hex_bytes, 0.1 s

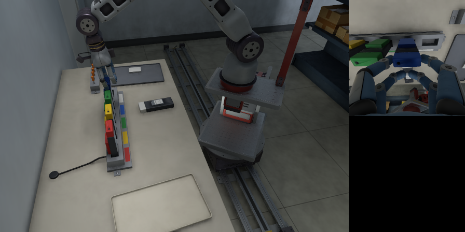R -263 569 860, 14 99 3, -21 0 98, 52, tips 18 -33 147, 18 35 147, -18 10 141, -18 -10 141. Base. Camera 744, 0 66 75, 100 0 0

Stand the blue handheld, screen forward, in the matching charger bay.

80380181D800800800B538007F880E800800800800800800800800800800800800
